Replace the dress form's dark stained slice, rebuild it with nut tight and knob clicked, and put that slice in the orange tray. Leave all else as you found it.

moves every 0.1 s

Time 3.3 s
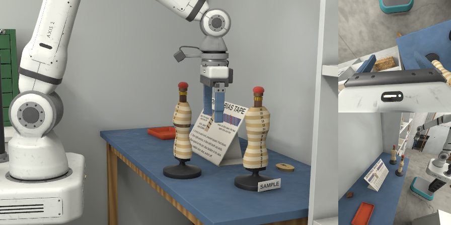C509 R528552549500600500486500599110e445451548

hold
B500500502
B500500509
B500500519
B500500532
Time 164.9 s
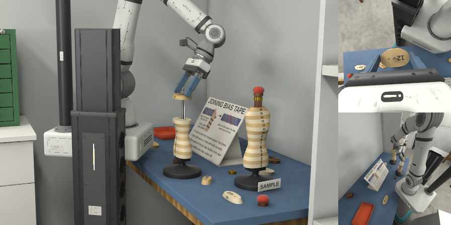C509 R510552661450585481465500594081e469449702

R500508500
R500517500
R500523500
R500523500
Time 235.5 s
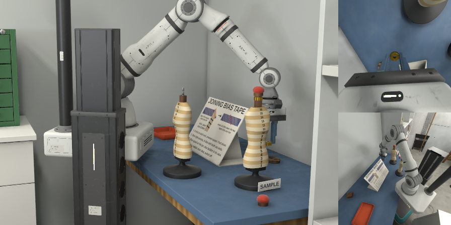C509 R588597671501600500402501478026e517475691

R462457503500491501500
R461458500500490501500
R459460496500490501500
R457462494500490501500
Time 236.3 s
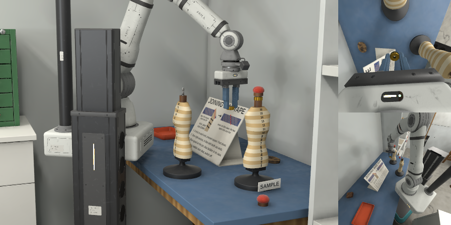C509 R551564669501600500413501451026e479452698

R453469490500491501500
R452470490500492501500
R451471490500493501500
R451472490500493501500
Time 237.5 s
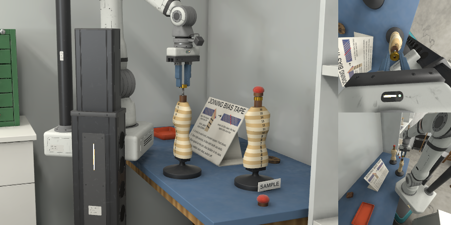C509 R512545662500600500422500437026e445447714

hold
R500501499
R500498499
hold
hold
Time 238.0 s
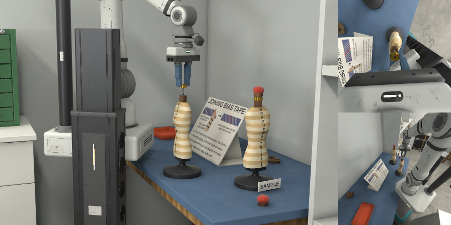C509 R512545662500600500422500437026e445448714

hold
R500500499
R500501499
R500503500
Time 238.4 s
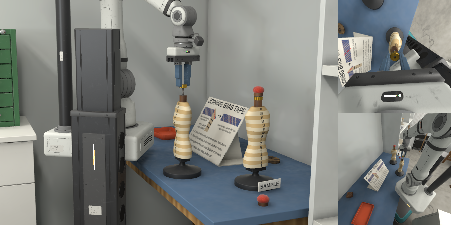C509 R512545661500600500422500437026e445448714

R501505501
R500504500
hold
hold
hold
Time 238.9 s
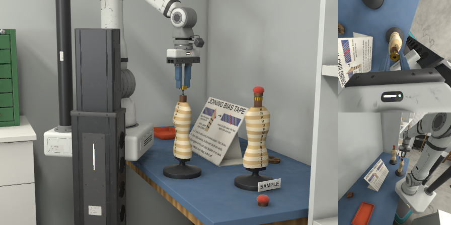C509 R512546661500600500422500437026e446447713

R500505501
R500509501
R500510500
R500507500
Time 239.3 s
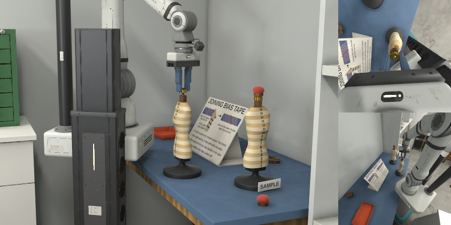C509 R512549661500600500422500437026e447447713

hold
R499502500
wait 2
R499502500500525500500
R499502500500550500500
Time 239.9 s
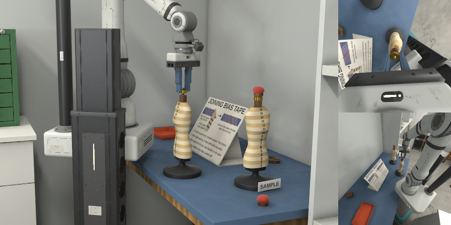C509 R512550661500600500415500447026e447447712

R499502500500562500500
R499502500500563500500
R499502500500563500500
R499502500500563500500
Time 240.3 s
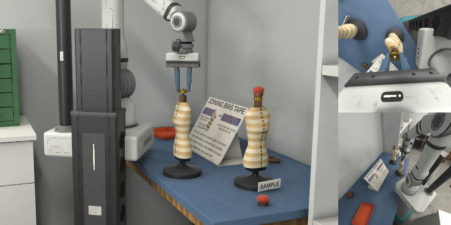C509 R512550661500600500405500532026e447447713

R500502500500563500500
R500502500500564500500
R500502500500564500500
R500502500500563500500
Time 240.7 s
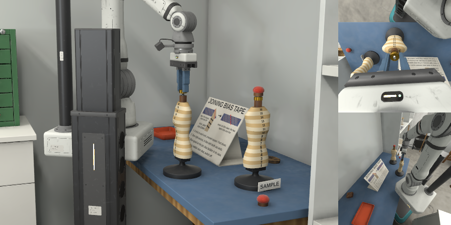C509 R512550661500600500456500590026e447447713

R500502500500563500500
R500502500500564500500
R500502500500564500500
R500502500500563500500
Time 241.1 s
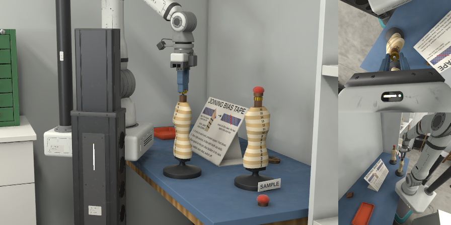C509 R512550662500600500553500585026e447447713

R500502500500563500500
R500502500500563500500
R500502500500563500500
R500502500500564500500
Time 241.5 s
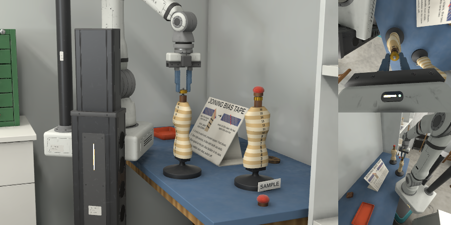C509 R512550662500600500599500512026e447447712

R500502500500564500500
R500502500500563500500
R499501500500563499500
R499501500500564499500
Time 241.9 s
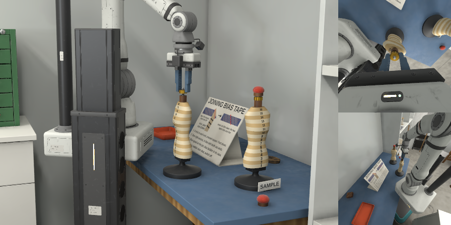C509 R512550662500600500571500430026e447447712

R499500500500564500500
R499499500500563500500
R499498500500563500500
R499497500500559500500
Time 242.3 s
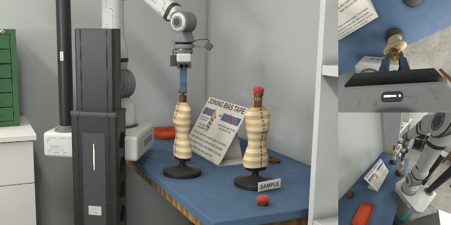C509 R512550661500600500489500401026e447447713

R499497500500539500500
hold
hold
hold
R499497500500501500510
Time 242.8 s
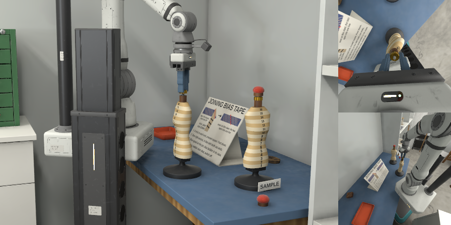C509 R512550661500600500457500410026e447447713

R499497500500501500508
R499497500500500500500
hold
R501500500500486500500
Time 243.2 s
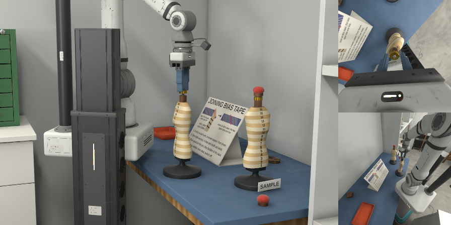C509 R512549661500600500457500410034e446447713

R500500500500463500500
R500500500500445500500
R500500500500438500500
R500500500500437500500
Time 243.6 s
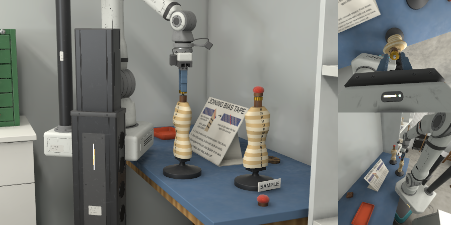C509 R512549661500600500522500403034e446447713

R500500501500438500500
R500500501500438500500
R500500500500437500500
R500501500500437500500
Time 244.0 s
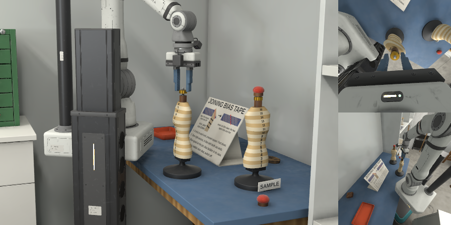C509 R512549662500600500590500457034e446447713

R500501500500437500500
R500500500500437500500
R500500500500438500500
R500500500499438500500
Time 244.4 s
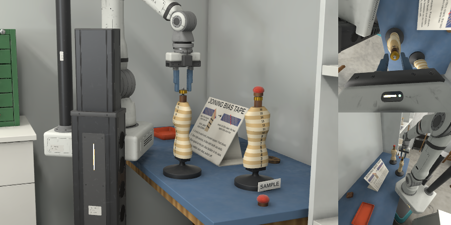C509 R512549662500600501590500544034e447447713

R500500500499437500500
R500500500500437500500
R500500500500438500500
R500500500500438500500
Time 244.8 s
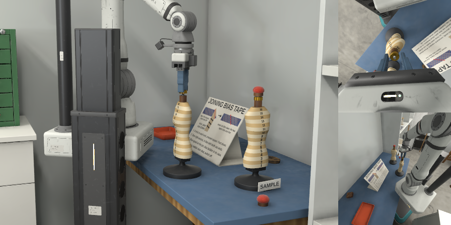C509 R512550661500600500522500598034e447447713

R500500501500437500500
R500500500500437500500
R500500500500437500500
R500500500499437500500
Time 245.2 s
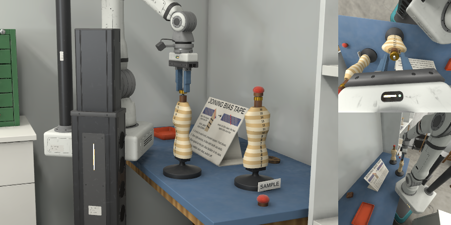C509 R512550662500600500437500578034e447447713

R500500500499437500500
R500500500500438500500
R500500500500438500500
R500500500500438500500
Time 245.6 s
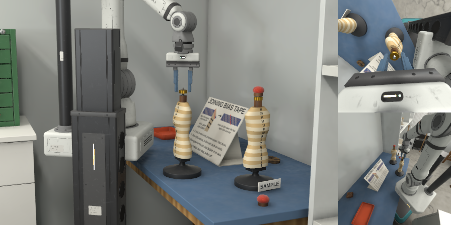C509 R512550662500600500400500499034e447447713

R500500500500437500500
R500500500500451500500
R500500500500475500500
hold
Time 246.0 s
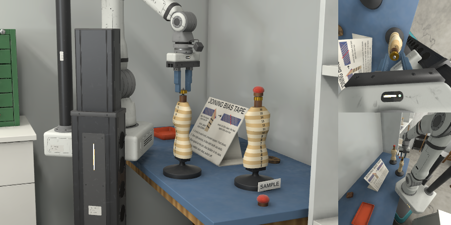C509 R512550662500600500422500438034e447447713

R500500500500499500500
R500500500
hold
R500500500500500500466
hold
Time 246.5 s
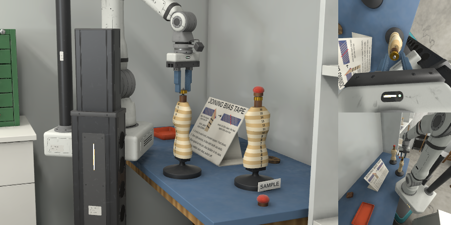C509 R512550662500600500423500437034e447447713

hold
hold
hold
hold
R500500500500514500500
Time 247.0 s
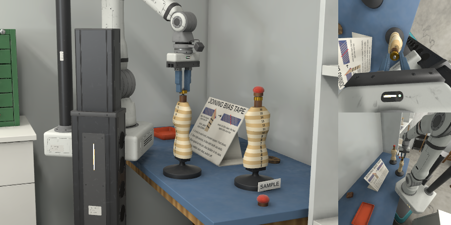C509 R512550662500600500423500437026e447447712

R500500500500538500500
R500500500500555500500
R499500500500561500500
R499500500500563500500
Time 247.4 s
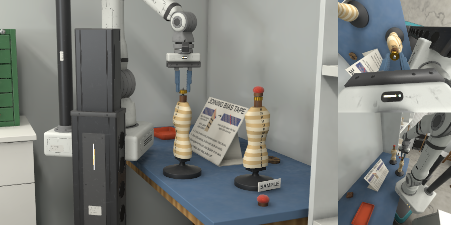C509 R512550662500600500400500499026e447447713

R499500500500563500500
R499500500500563500500
R499500500500563500500
R499500500500563500500
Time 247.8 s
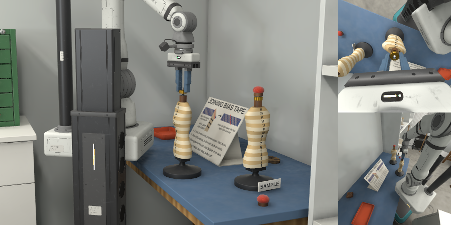C509 R512550662500600500437500578026e447447712

R499500500500562500500
R499500500500562500500
R498500501500563500500
R498500501500563500500
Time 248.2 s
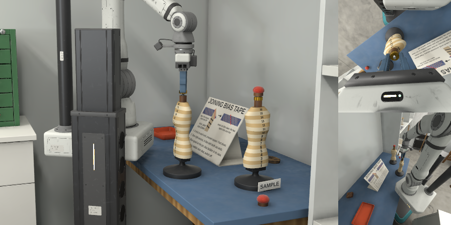C509 R512550661500600500522500598026e447447712

R499500501500563500500
R499500501500563500500
R499500501501563500500
R499500501501562500500
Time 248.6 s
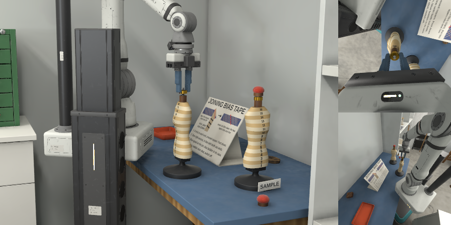C509 R512550661500600500590500543026e447447712

R499500501501562500500
R499500501500563500500
R499500501500563500500
R499500501501563500500
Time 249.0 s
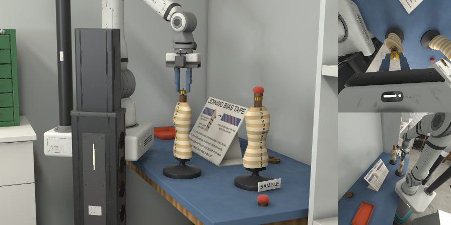C509 R512550661500600500594500467026e447447712

R500500501501563500500
R500500501500563500500
R500500501500562500500
R500500501500562500500
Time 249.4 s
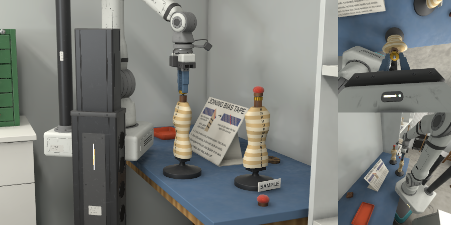C509 R512550661500600500533500406026e447447712

R500500501500563500500
R500500501500550500500
R500500501500526500500
hold
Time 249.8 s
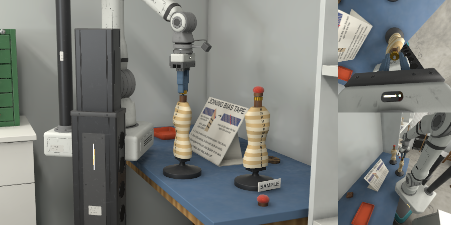C509 R512550662500600500457500410026e447447712

hold
hold
R500500500500499500510
R500500500500499500508
hold
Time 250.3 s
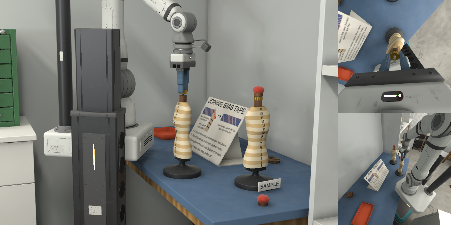C509 R512550662500600500457500410029e447447712

hold
R500500500500487500500
R500500500500463500500
R500500500500445500500
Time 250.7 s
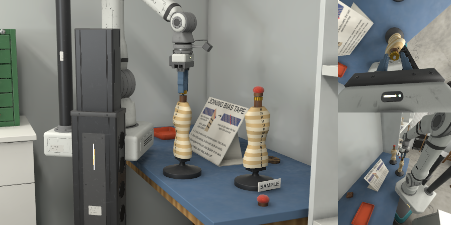C509 R512550662500600500479500402034e447447712

R500499500500438500500
R500499500500437500500
R500500500500437500500
R500500500500438500500
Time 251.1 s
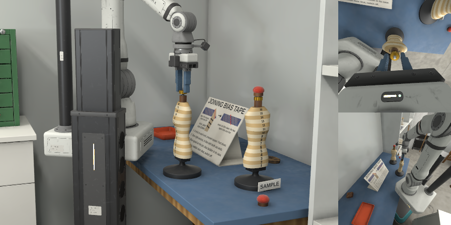C509 R512550662500600500563500422034e447447713

R500500501500438500500
R500500501500437500500
R500500500500437500500
R500500500500437500500
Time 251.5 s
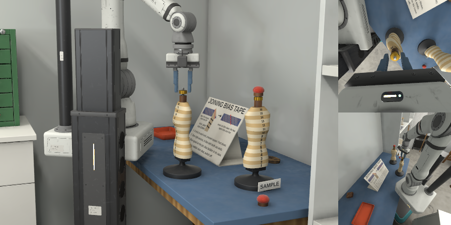C509 R512550662500600500600500500034e447447713

R500500500500438500500
R500500500500438500500
R500500500500437501500
R500500500500437500500
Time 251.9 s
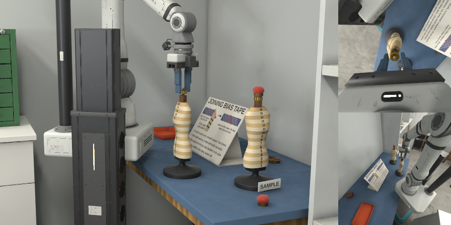C509 R512550662500600500562500578034e447447712

R500500500500437500500
R500499500499438500500
R500499500499437500500
R500500500500437500500
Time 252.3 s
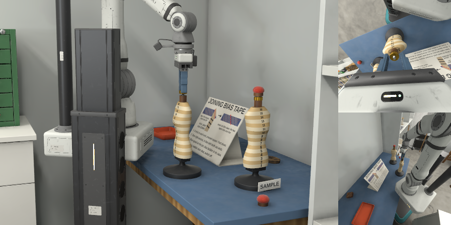C509 R512550662500600500477500597034e447447713

R500500500500438500500
R500500500500438500500
R500500500500437500500
R500500500500437500500
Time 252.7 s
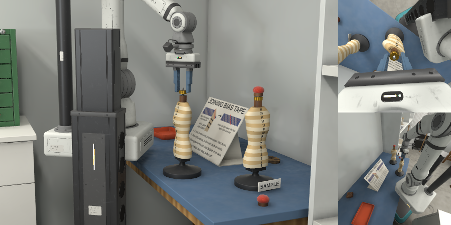C509 R512550662500600500415500553034e447447712

R500500500500437500500
R500500500500438500500
R500500500500438500500
R500500500500451500500
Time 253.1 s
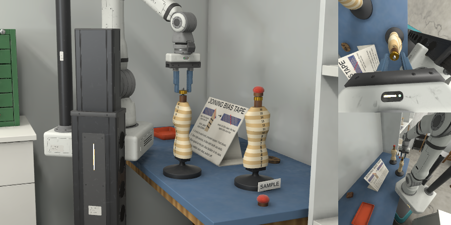C509 R512550662500600500410500456034e447447712

R500499500500474499500
hold
hold
hold
R500500500500500500466
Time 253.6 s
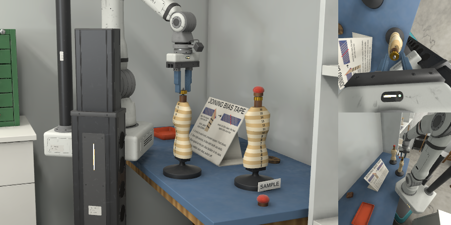C509 R512550662500600500422501437034e447447713

hold
hold
hold
hold
hold
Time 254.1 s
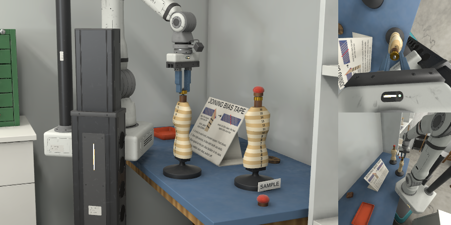C509 R512550662501600500423501437025e447447713

R500500500500514501500
R500500500500538501500
R500500500500555500500
R500500500500561500500
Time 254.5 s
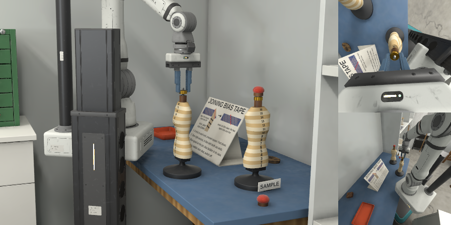C509 R512550662500600500403500477025e447447713

R499500500500563501500
R499500500500563501500
R499500500500563500500
R499500500500563500500
